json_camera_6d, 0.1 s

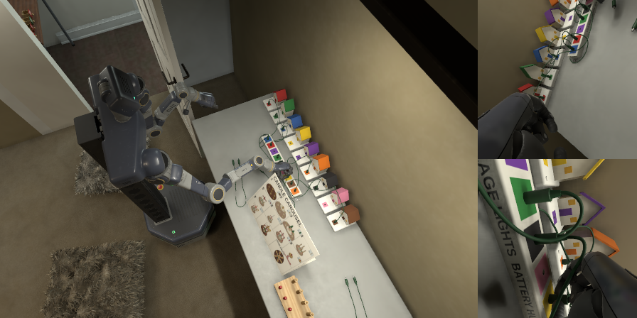R 279 104 1698, 50 76 42, 80 -59 11, 0, tips 16 37 106, 19 58 109, 6 44 65, -11 43 57, -22 41 52. L -167 -299 1738, 8 12 99, -99 -12 9, 11, tips 17 -28 106, 18 -65 108, 6 -43 75, -10 -40 66, -22 -39 60. Base. Camera 1607, -3 -45 -89
{"right": {"position": [0.279, 0.104, 1.698], "rotation": [-0.326, -0.284, 0.902, 0.803, -0.586, 0.106], "gripper": 0.000, "thumb": [0.016, 0.037, 0.106], "index": [0.019, 0.058, 0.109], "middle": [0.006, 0.044, 0.065], "ring": [-0.011, 0.043, 0.057], "little": [-0.022, 0.041, 0.052]}, "left": {"position": [-0.167, -0.299, 1.738], "rotation": [-0.129, 0.986, -0.104, -0.989, -0.120, 0.092], "gripper": 0.011, "thumb": [0.017, -0.028, 0.106], "index": [0.018, -0.065, 0.108], "middle": [0.006, -0.043, 0.075], "ring": [-0.010, -0.040, 0.066], "little": [-0.022, -0.039, 0.060]}, "base": [0.000, 0.000, 0.000]}

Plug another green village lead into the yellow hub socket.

{"right": {"position": [0.277, 0.103, 1.700], "rotation": [-0.328, -0.283, 0.901, 0.803, -0.587, 0.107], "gripper": 0.010, "thumb": [0.018, 0.027, 0.108], "index": [0.017, 0.067, 0.107], "middle": [0.006, 0.042, 0.072], "ring": [-0.010, 0.041, 0.063], "little": [-0.021, 0.040, 0.056]}, "left": {"position": [-0.167, -0.299, 1.738], "rotation": [-0.129, 0.986, -0.104, -0.989, -0.119, 0.092], "gripper": 0.011, "thumb": [0.018, -0.028, 0.106], "index": [0.018, -0.065, 0.108], "middle": [0.006, -0.043, 0.075], "ring": [-0.010, -0.041, 0.065], "little": [-0.021, -0.039, 0.060]}, "base": [0.000, 0.000, 0.000]}
